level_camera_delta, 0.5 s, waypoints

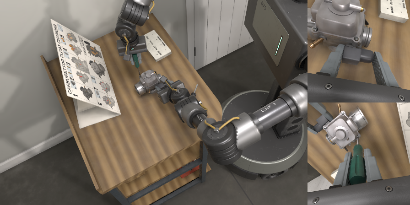R -198 1024 787, 0 100 0, -99 0 -12, 20. L -97 1155 741, -40 57 72, 87 0 49, 50. Base. Camera 1989, -10 86 49, 99 12 0

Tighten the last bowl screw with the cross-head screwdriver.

R500506500500500500490 L500500500500500500491
